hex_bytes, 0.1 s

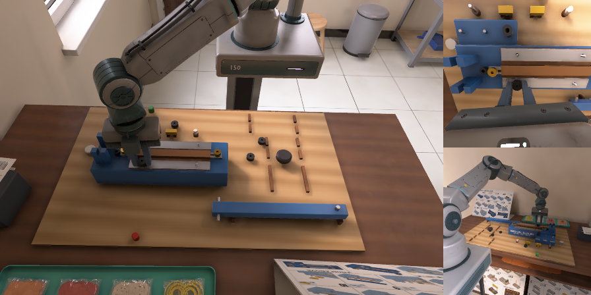R -174 552 408, 0 100 0, 100 0 9, 20. Base. Camera 646, 2 77 63, 100 -3 0

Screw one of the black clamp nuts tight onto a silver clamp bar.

8008008007FF803736E75800800800
